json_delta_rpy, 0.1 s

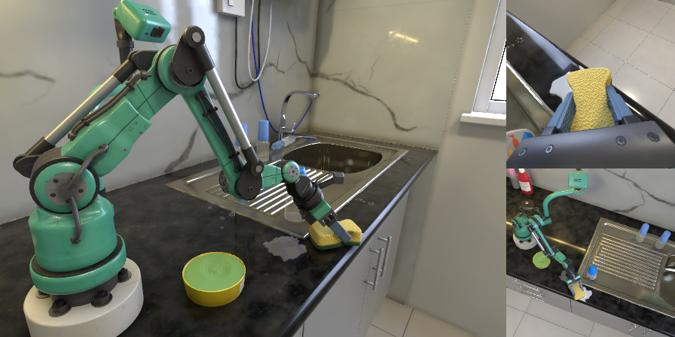R 432 151 24, 67 5 -74, 7 -100 0, 42. Camera 185 -375 342, 12 94 -32, 99 -12 2

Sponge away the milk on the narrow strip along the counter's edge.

{"arm": {"position": {"x": 9.8, "y": 9.6, "z": 0.0}, "rotation": {"roll": -0.1, "pitch": 0.0, "yaw": 1.3}, "grip": 0.51}}
